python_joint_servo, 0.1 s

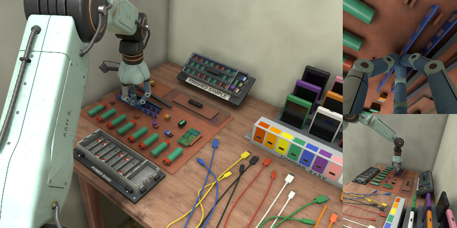R joints 17 34 77 3 57 26, 544 -173 25, 0 -1 -100, 71 -70 1, 0, tips 0 -9 147, 6 5 146, -6 5 146. Torso joints 150. Camera -254 -161 608, 78 -12 -62, -13 -99 4
arm.servo_j([0.298, 0.601, 1.345, 0.057, 1.000, 0.456])
arm.gripper.move(0.000)
arm.move_thumb(0.000, -0.009, 0.147)
arm.move_index(0.006, 0.005, 0.146)
arm.move_middle(-0.006, 0.005, 0.146)
torso.move(0.150)

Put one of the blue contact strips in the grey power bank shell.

arm.servo_j([0.299, 0.575, 1.341, 0.056, 1.028, 0.456])
arm.move_thumb(0.000, 0.005, 0.140)
arm.move_index(-0.009, -0.005, 0.136)
arm.move_middle(0.009, -0.005, 0.136)
